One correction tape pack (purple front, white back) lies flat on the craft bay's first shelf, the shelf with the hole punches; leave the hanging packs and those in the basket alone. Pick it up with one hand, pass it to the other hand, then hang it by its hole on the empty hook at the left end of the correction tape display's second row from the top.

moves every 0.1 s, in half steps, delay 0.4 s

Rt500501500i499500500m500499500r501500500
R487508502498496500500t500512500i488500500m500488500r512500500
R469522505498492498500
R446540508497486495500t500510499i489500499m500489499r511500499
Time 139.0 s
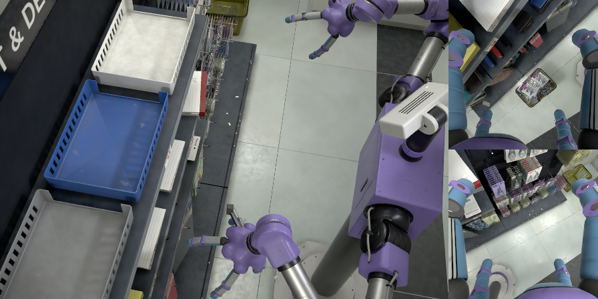C558 R584789560452573548587542524195t500390679i609500679m500609679r391500679 L505826361458590512524497597196t500610679i610500679m500390679r390500679

R427556509495482495500t500506499i490500499m500490499r510500499
R417570509491478494500t500505500i489500500m500489500r511500500
R417578509491476496500t500506500i488500500m500488500r512500500
R422580504490476498500t500507500i487500500m500487500r513500500
R422584504490476498500t500508500i488500500m500488500r512500500
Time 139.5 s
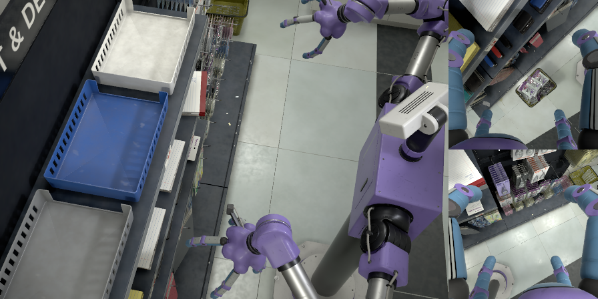C558 R576795561450575543586540530173t500403679i596500679m500596679r404500679 L505826361458590512523497597196t500610679i610500679m500390679r390500679

R426584505492476501500t500508500i488500500m500488500r512500500
R430584504492478501500t500509500i488500500m500488500r512500500
R434584504491480503500t500509500i488500500m500488500r512500500
R440580503491482503500t500510500i488500500m500488500r512500500
R443578502491482503500t500510500i495500500m500495500r505500500
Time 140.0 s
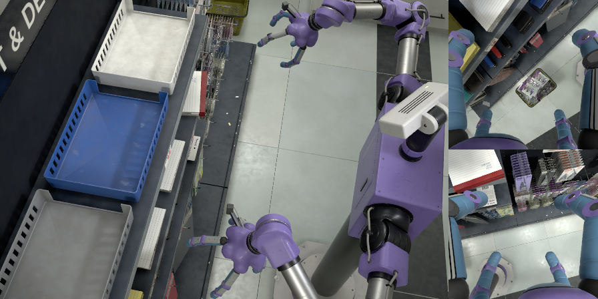C558 R555817563446580524580541544143t500414679i577500679m500577679r423500679 L505826361458590512524497597196t500610679i610500679m500390679r390500679

R442584506493480505500t500512500i495500500m500495500r505500500
R439594509493480505500t500512500
R445600512493480507500t500502500i494500499m500494499r506500499
R449604513492480509500t500508499i483500497m500483497r517500497
R457604513494478513500t500504499i495500499m500495499r505500499
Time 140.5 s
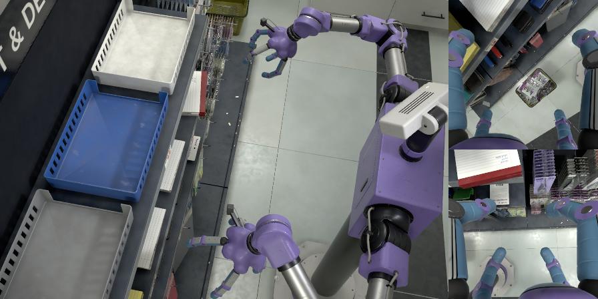C558 R538839563441580506569547555113t500429679i563500679m500563679r438500679 L505826361458590512524497597196t500610679i610500679m500390679r390500679

R462606509493476517500t500513498i488500498m500489498r511500498
R467608502490476521500t500499501i509500502m500509502r491500502
R472608495489476526500t500497501m500509502r491500502
R476604486488478530500
R478600478490480533500
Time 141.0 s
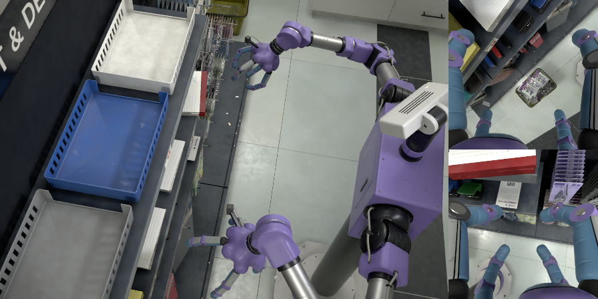C558 R525866565435575489553555564090t500441678i551500677m500551677r449500677 L505826361458590513524497597196t500610679i610500679m500390679r390500679

R472598466492482533500i502500500
R465594457494484533500
R454586449499486530500
R444576447501488527500
R430564447504490521500
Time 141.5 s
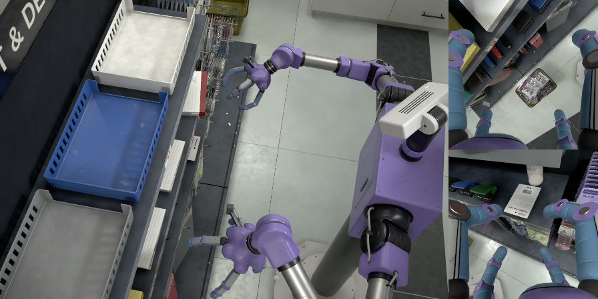C558 R516895560422553466520572566099t500440679i559500679m500559679r441500679 L505826361458590513524497597196t500610679i610500679m500390679r390500679

R420558449505492517500
R411550453508492512500
R405544461509494504500
R400536470511494498500
R394534477512496492500
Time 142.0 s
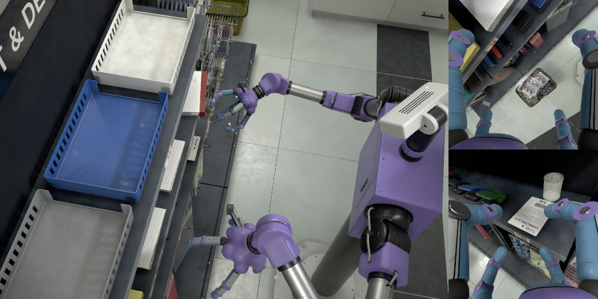C558 R502913547417535457497574567100t500440679i560500679m500559679r441500679 L505826361458590512523498597196t500610679i610500679m500390679r390500679

R390528488515498486500
R393524495517498483500
R413514499515498482500
R437508501513500484500
R467502504508502489500
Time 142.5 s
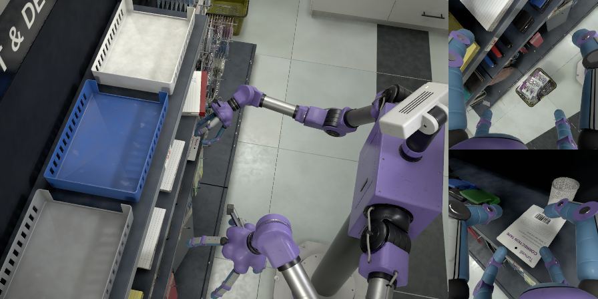C558 R475924538419538455491568573100t500440679i560500679m500559679r441500679 L505826361459590512523498597196t500610679i610500679m500390679r390500679

hold
hold
hold
hold
R489504494500500498500 L494512511504504499500t500488500i488500500m500512500r512500500
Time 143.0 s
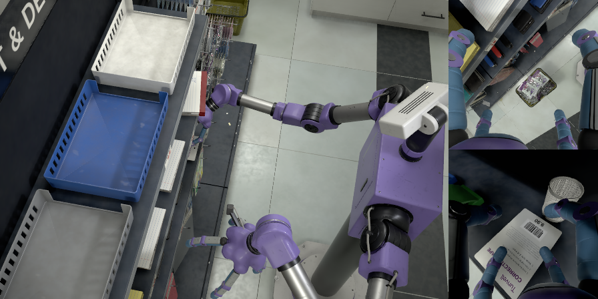C558 R458927537425551458497561579100t500440679i560500679m500559679r441500679 L505826361458590512524497597196t500610679i610500679m500390679r390500679

R476508488503500496500 L486528524509508497500
R458512482503500494500 L477546537511514496500t500490500i489500500m500511500r511500500
R453518481503500492500 L475556546515516495500t500494500i489500500m500511500r511500500
R460524483 L474562552517518495500t500495500i489500500m500511500r511500500
R474530485 L476566555517518495500t500495500i489500500m500511500r511500500
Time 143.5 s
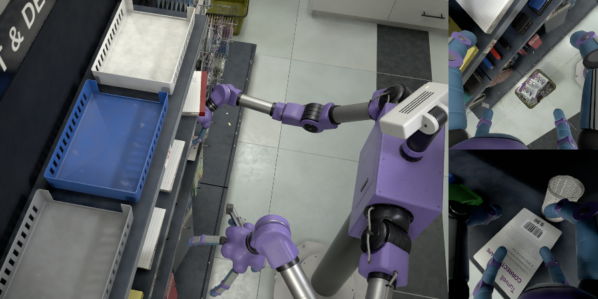C558 R456928536426552459498560580100t500440679i560500679m500559679r441500679 L504829364460590516526494596181t500600679i600500679m500400679r400500679

R487528494502502498500 L480564555517516495500t500494500i489500500m500511500r511500500
R493520495 L480566553517514495500t500492500i489500500m500511500r511500500
R504510491 L481564549517514497500t500492500i489500500m500511500r511500500
R515508482500504500500 L483562550516514499500t500491500i489500500m500511500r511500500
R527508472500506500500m498502500r497502500 L485560548514512499500t500491500i488500500m500512500r512500500
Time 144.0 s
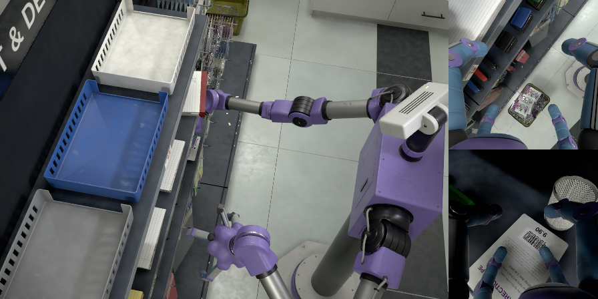C558 R447934532427555459500559581099t500440679i560500679m500559679r441500679 L498845378468588536540478589156t500591679i585500679m500415679r415500679

R537508464500506500500r495502500 L486556546514512499500t500491500i488500500m500512500r512500500
R540506456498506500500m496503500r494502501 L485558548515512497500t500491500i488500500m500512500r512500500
R545506453498508500500r493502501 L485562550515512497500t500491500i488500500m500512500r512500500
R547506452498508500500r493502501 L486568552516512499500t500489500i488500500m500512500r512500500
R548508450498508500500m496503501r493502501 L488568555516512499500t500488500i487500500m500513500r513500500
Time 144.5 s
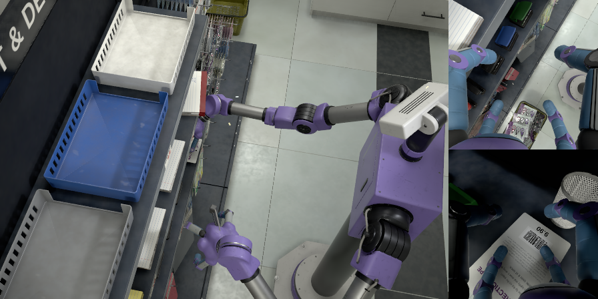C558 R450935528426556462503558581098t500440679i560500679m502558679r444499678 L494860390475583551549466580128t500578679i569500679m500431679r431500679

R548508450498508500500r492502501 L488568555516512499500t500488500i487500500m500513500r513500500
R547508452498508500500m496504501 L490568557516510499500t500487500i487500500m500513500r513500500
R540502458498506500500r491503502 L494566558514510501500t500487500i488500500m500512500r512500500
R524492478498504500500 L496564558514510501500t500487500i494500500m500506500r506500500
R518480499m496503500 L497566560514508499500t500487500i495500500m500505500r505500500
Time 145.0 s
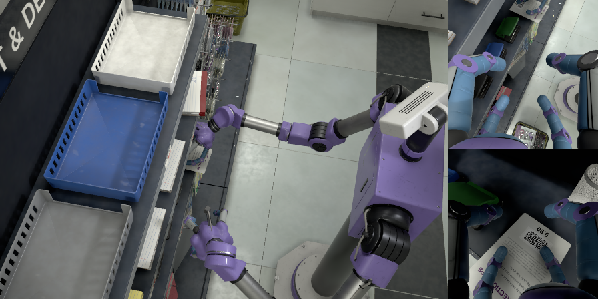C558 R461935516424556468509558581099t500440679i560500679m501559679r443499678 L491876405484574565557453567093t500562679i551500679m500449679r449500679

R530466514m499501500 L499564561513508498500t500497499i495500498m500505498r505500498
R550464525m502498500r502499499 L501562561512508500500t500492496i485500494m500515494r515500494
R570476539m503498500r505498499 L503562562512508500500t500497499i497500499m500503499r503500499
R588490542502498502500r505498499 L505562562510508500500t500490498i491500497m500509497r509500497
R597496538504494503500 L505560564510508500500t500486495i485500493m500515493r515500493
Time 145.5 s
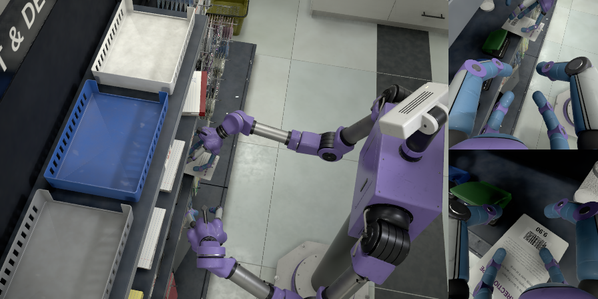C558 R469932510423556471512558580102t500440679i560500679m497562679r435502680 L489894421491564576563444554060t500541679i538500679m500462679r462500679

R600500520507490505500 L505560564510508500500t500501501i507500502m500493502r493500502
R600504498514486511500 L505560564508506499500
R597508479520480514500 L503560564508506501500t500508504i515500506m500485506r485500506
R588510465521478516500 L502558565506508501500
R579512457521478516500 L502558565506508501500
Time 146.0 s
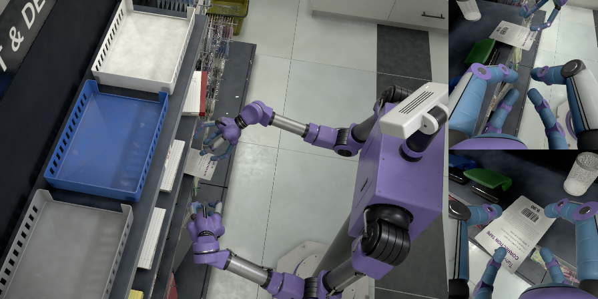C558 R490927520422556471510557582101t500440679i560500679m500561679r439500679 L490910438498555583567439542030t500528674i521500673m500479673r479500673

R577510455521476516500 L502558565506506501500
R577510455521476516500 L500558565506506501500
R577512457521476516500 L500558565506506503500
R577512455523478516500 L502558565506506503500
R577510455523478516500 L505558564504504503500
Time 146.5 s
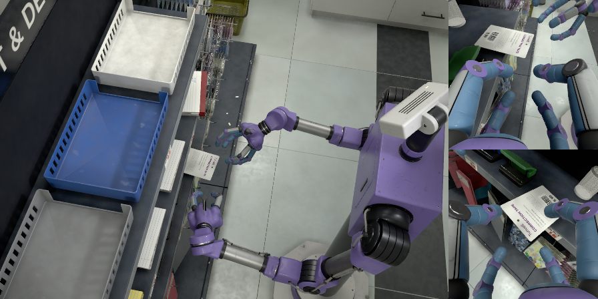C558 R514929513421551468489540591101t500440679i560500679m500561679r440500679 L491926455504549587570436533054t500537679i536500679m500464679r464500679

R570508460520478514500 L504552558504504503500
R554508469514482511500 L504540545502504502500
R534506480509488508500 L503526529
R516502491 L502512513
R505500497
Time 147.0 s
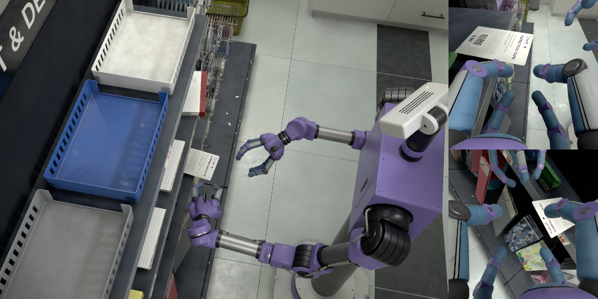C558 R534932501420547463466516593101t500440679i560500679m500561679r440500679 L492941473509544589572436525054t500537679i536500679m500463679r464500679

hold
hold
L498502514504498501500t500496500i496500500m500504500r504500500
L496502532508496499500i495500500m500505500r505500500
L497502552508494499500t500496500i495500500m500505500r505500500
L499502563t500496500i495500500m500505500r505500500
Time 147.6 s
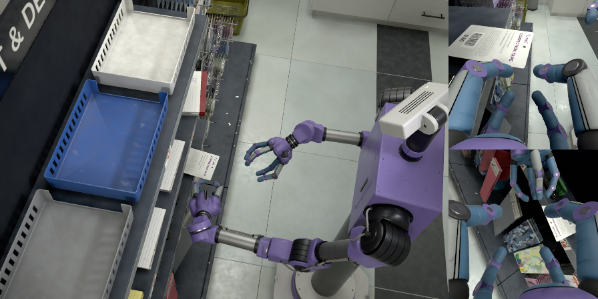C558 R541933497421546460459509591101t500440679i560500679m500561679r440500679 L492946478510544589573436523054t500537679i536500679m500463679r464500679

L500500557502498500500t500496500i495500500m500505500r505500500
L500500543t500496500i495500500m500505500r505500500
L500500520t500496500i495500500m500505500r505500500
Lt500496500i495500500m500505500r505500500
L500500500t500496500i495500500m500505500r505500500
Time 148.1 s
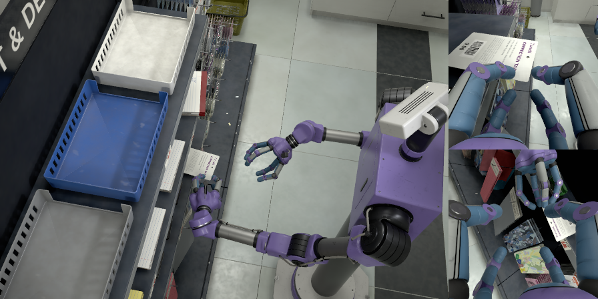C558 R541933497421546460459509591101t500440679i560500679m500561679r440500679 L492946490507539592573435522042t500531679i531500679m500469679r469500679

Lt500496500i495500500m500505500r505500500
Lt500496501i494500500m500506500r506500500
Lt500496501i494500500m500506500r506500500
Rt500498501i503500501m500501500r497500501 Lt500495500i494500500m500506500r506500500
Rt500487504i523500503m500512503r477500503 Lt500494499i494500499m500506499r506500499
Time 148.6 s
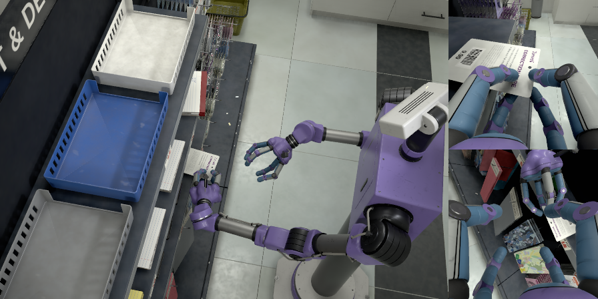C558 R541933497421546460459509591101t500440679i560500679m500561679r440500679 L491946494507539592573435522030t500525679i524500679m500476679r476500679

Rt500469504i546500500m500529503r446500497 Lt500494499i494500499m500506499r506500499
Rt500459501i565500489m500537501r431500485 Lt500495500i494500500m500506500r506500500
Rt500468497i556500482m500537497r440500477 Lt500496500i499500500m500501500r501500500
Rt500481496i540500479r471500485 Lt500495500i500499499m500500499r500500499
Rt500491497i521500485r486500490 Lt500498499i494499497m500505497r506500497
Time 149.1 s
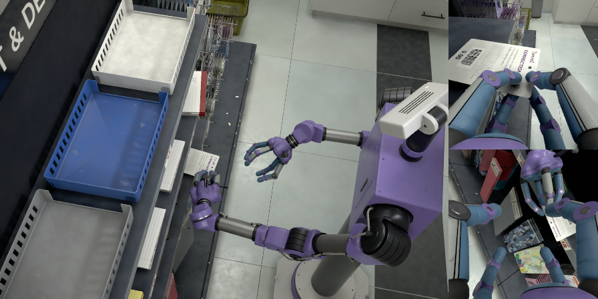C558 R541933497421546460459509591108t500436680i566500681m500563680r434500681 L492946494507539592573435522015t500518679i516500679m500484679r484500679

Ri511500491r493500494 Lt500498498i492500496m501508496r508501496
Li492500497
Lt500495496i488499494m501512494r512501494
Rt500514500m500490499 L500492498504498501500t500486492i477498486m501522487r523500486
Rt500513500m500488499 L503476494510498500500t500479487i467498477m501532478r533500477
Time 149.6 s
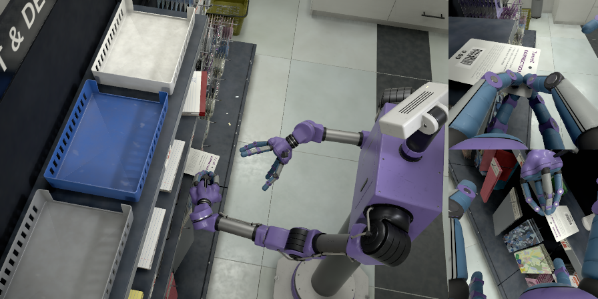C558 R541933497421546460459509591195t500391679i643500660m500609679r359500662 L492946494507539592573435522007t500513679i514500679m499486679r486499680

Rt500511499m500490499 L508458491517496495500
Rt500506500m500489500 L508436489522496490500r530500478
Rt500505500m500488500 L506430487524498482500t500482488m499529479
Rt500505500m500488500 L504434489517502471500r529500479
Rt500506500m500488500 L504444489513504464500
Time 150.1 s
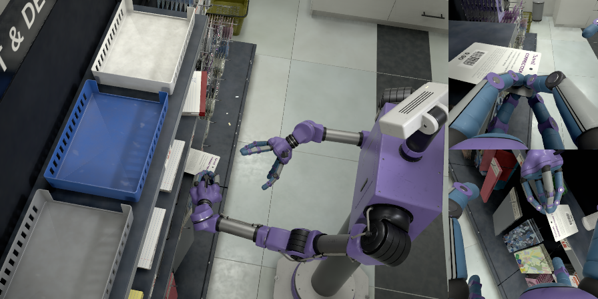C558 R541933497421546460459509591180t500401679i646500658m500600679r355500658 L492944494506536593573434521002t500511677i511502679m500490678r490500678

Rt500507500m500488500 L504446489509504463500
Rt500508500m500488500 L506452489507504463500
Rt500508500m500489500 L510454490507502463500i469499477m499529479
Rt500508500m500495500 L514458490507500463500
Rt500508500m500496500 L516462489505498462500
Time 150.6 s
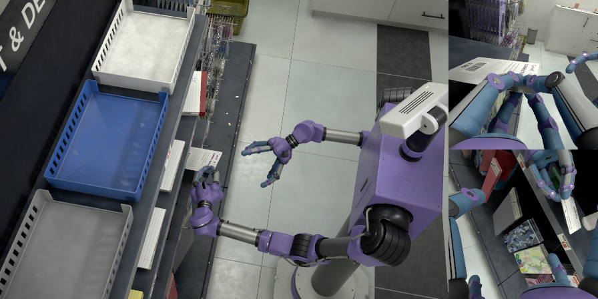C558 R541933497421546460459509591151t500411679i646500658m500582679r355500658 L494925490511518598554416509001t500511677i510501678m500490678r490500678

Rt500509500 L516468489502496464500
Rt500509500 L516472489502496464500
Rt500502500i499500501m500491499r501500501 L515480486500494464500i468499476m498528480
Rt500502500i500500499m500499500r499500500 L511484486500492464500
Rt500502500i500500499 L509488483499490463500
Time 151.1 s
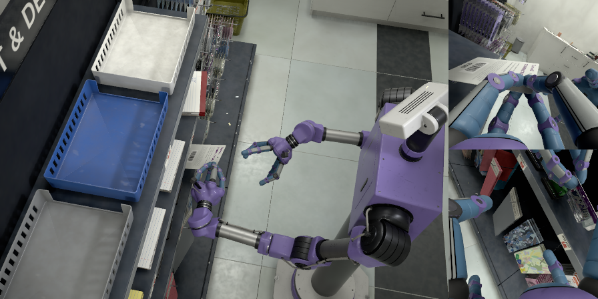C558 R541933497421546460459509591127t500424679i646500658m500570679r355500658 L497914487515509598522403505001t500511677i510501678m500490678r490500678

Ri501500499 L505492483499488463500
L502496480498488465500
L498502479496488465500
L493504481496488465500
L491510482496486467500i468500475m497528480r528499480
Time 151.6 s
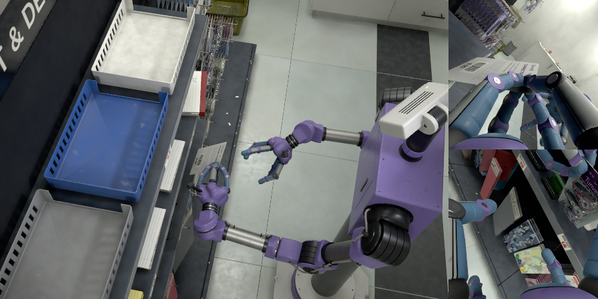C558 R541933497421546460459509591117t500430679i645500658m500567679r353500657 L500909484511505599491401506001t500511677i510501678m500490678r490500678

L489512482496484467500
L489516480496484467500
R496500499 L491516482496484467500
R486500498 L493518484496484467500
R475500493 L494518487496482467500
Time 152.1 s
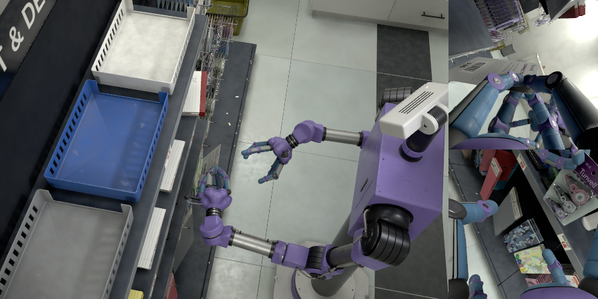C558 R541933497421546460459509591117t500431679i646500657m500568679r355500659 L498910478500507600456411506001t500511677i510501678m500490678r490500678

R463500489502500500500 L496518487496482467500
R457498488 L498518487496482467500i467500474
R455498490 L498518489496482467500
R455498490 L500518490496482467500
R453500488 L497516491496482467500
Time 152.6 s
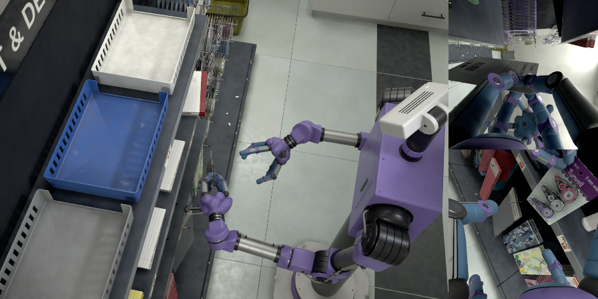C558 R538933497421546460459509591117t500431679i646500657m500568679r355500659 L496914474489512599432427502001t500511677i510501678m500490678r490500678

R453500488 L497520491496482467500m496527481
R455498488 L496518491498482467500
R459498491 L497518493497484471500
R469500492502500498500 L497514493498486477500
R481500494 L497508495499490486500
